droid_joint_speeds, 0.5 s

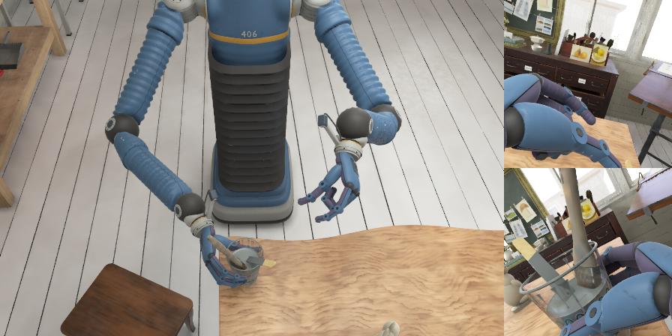R joints 61 26 -53 78 -148 18 -80, 999 -8 945, 36 91 -21, 93 -33 13, 82, tips 15 -7 144, 23 92 142, 6 89 142, -10 86 138. L joints 66 25 -29 89 34 -61 79, 980 141 1161, 49 -72 -49, -87 -47 -17, 31, tips 16 -9 144, 15 -74 142, 6 -35 79, -9 -32 70. Torso joints 304. Camera 1579 9 2014, -65 0 -76, 1 100 -1

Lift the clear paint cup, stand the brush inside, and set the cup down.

[0.00, 0.00, 0.00, 0.00, 0.00, 0.00, 0.00, 0.15, -0.001, -0.043, -0.010, 0.002, 0.033, 0.000, 0.000, 0.032, 0.001, 0.000, 0.033, 0.000, 0.00, 0.00, 0.00, 0.00, 0.00, 0.00, 0.00, 0.74, 0.000, 0.000, 0.000, 0.000, 0.000, 0.000, 0.000, 0.000, 0.000, 0.000, 0.000, 0.000, 0.000]
